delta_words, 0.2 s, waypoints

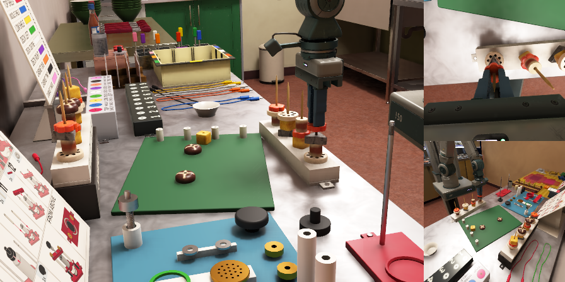R 187 299 904, 0 100 0, -22 0 98, 13. Base. Camera 422, -2 35 94, 100 5 0

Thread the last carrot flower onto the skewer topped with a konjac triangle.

R right 1 down 12 away 1 tipaway 0 B500500500
